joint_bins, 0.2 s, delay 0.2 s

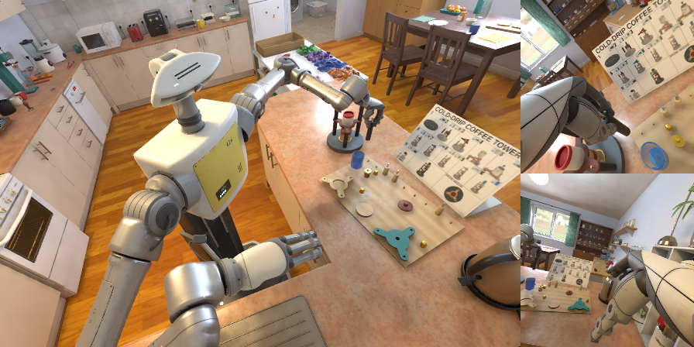R joints 10 70 10 138 -88 45 -158, 410 -167 417, 18 61 -77, 74 43 52, 104, tips 9 -10 133, 25 112 135, 7 113 135, -11 113 131. L joints -17 87 7 123 45 -75 83, 479 614 245, 1 1 -100, -68 -73 -2, 12, tips 16 -37 133, 25 -65 135, 5 -65 134, -11 -46 60. Torso joints 884. Base. Camera 529 -396 927, -40 58 -71, 88 45 -13

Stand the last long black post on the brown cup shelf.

128 128 128 128 128 128 128 255 128 128 128 128 128 128 128 128 128 128 128 128 107 109 157 131 127 125 110 0 128 128 128 128 128 128 128 128 128 128 128 128 128 128 128 128
